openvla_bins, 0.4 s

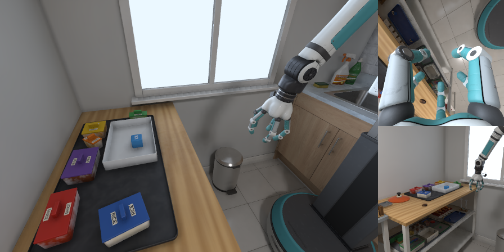R 296 22 674, -19 78 59, 41 62 -67, 79, tips 0 -48 147, 46 -15 147, 28 38 147, -28 38 147, -46 -15 147. Base. Camera 1428, 1 -84 -55

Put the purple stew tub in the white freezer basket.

88 132 100 102 134 170 127 128 128 128 128 128 128 128 128 128 128 128 128 128 128 128 128 128 128
